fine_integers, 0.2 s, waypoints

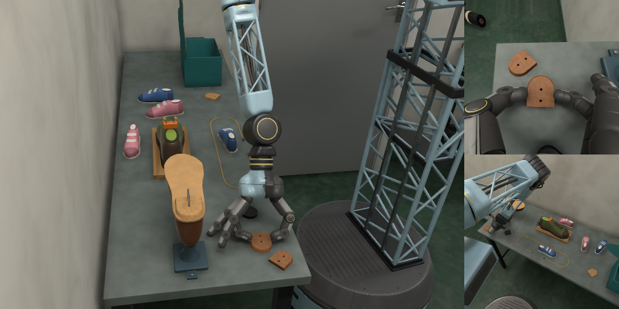R 611 320 14, 17 56 -81, 97 -26 2, 44, tips 0 -36 159, 30 100 174, 0 31 160, -30 125 156. Camera 965 1057 818, -28 -78 -56, -95 32 4
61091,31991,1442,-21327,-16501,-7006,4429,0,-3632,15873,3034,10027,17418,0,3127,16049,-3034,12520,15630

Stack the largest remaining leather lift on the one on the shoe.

60987,32032,1471,-21279,-16230,-6802,2962,0,-3002,15586,3034,9753,17550,0,2078,15642,-3034,11924,16146
